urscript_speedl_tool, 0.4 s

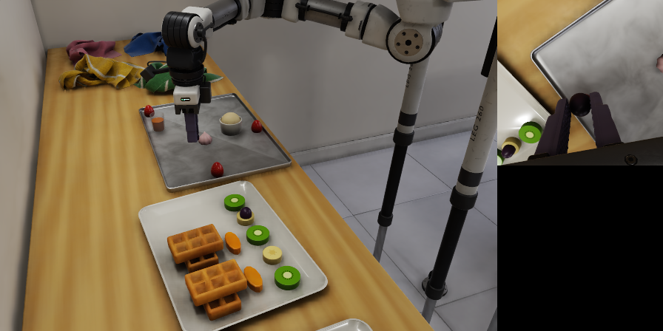R -129 471 850, 0 100 1, -1 -1 100, 23. Base. Camera 583, -1 55 84, 100 2 0

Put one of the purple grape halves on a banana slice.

speedl(in_tool([-0.116, -0.201, 0.023, 0.00, 0.01, 0.00]), a=5)
rq_move(202)
set_base([0.000, 0.000, 0.000])
